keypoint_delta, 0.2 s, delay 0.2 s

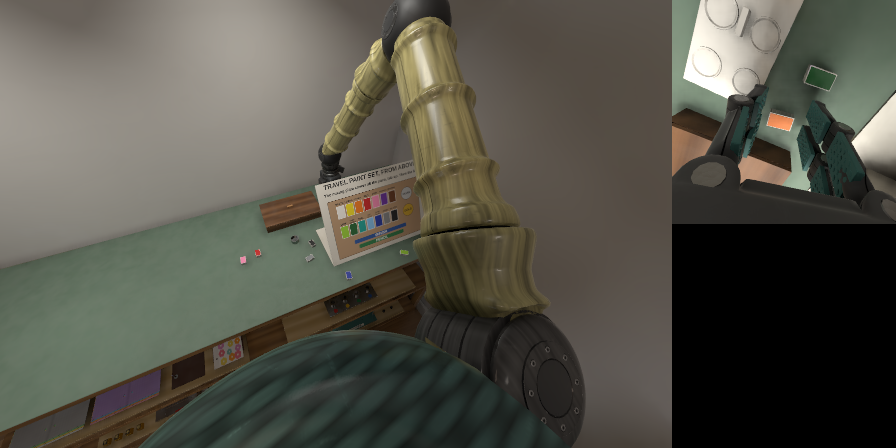R -23 684 766, 0 100 -1, 57 -1 -82, 44. Base. Head -33 48. Camera 726, 0 74 67, 100 0 0

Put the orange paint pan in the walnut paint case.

R500514500500499500501499500 B500500500
